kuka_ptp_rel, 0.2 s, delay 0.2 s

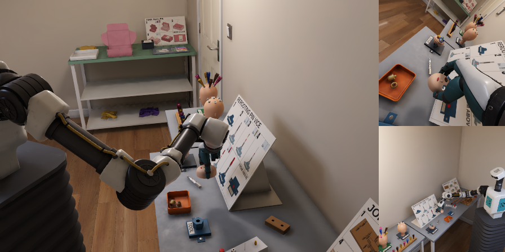R joints 6 53 95 72 -67 -32, 450 -439 120, 0 0 -100, 83 55 0, 49, tips 15 14 125, 24 78 125, 6 78 125, -10 41 57, -21 41 52. Torso joints 414. Base. Camera -492 -878 778, 80 42 -42, 45 -89 -4

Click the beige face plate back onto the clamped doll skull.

PTP_REL {A1 0.16, A2 -0.09, A3 -0.10, A4 -0.06, A5 -0.13, A6 -0.05}
GRIP(33.9)
SET_ring({ring_x -0.9, ring_y 1.1, ring_z -0.9})
SET_little({little_x -0.4, little_y 1.2, little_z -1.2})
